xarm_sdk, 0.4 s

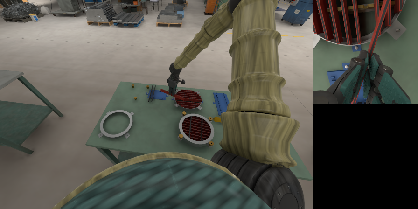R 719 -446 102, 0 0 -100, -57 82 0, 5. Base. Camera 122 -33 777, 60 -27 -76, -41 -91 0
arm.set_servo_cartesian([719.4, -446.0, 102.2, 180.0, 0.1, -145.1])
arm.set_gripper_position(40)
base.move(0.0, 0.0, 0.0)

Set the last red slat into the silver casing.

arm.set_servo_cartesian([659.3, -528.8, 101.2, 180.1, 0.0, -129.4])
arm.set_gripper_position(0)
base.move(0.2, 0.0, 0.0)
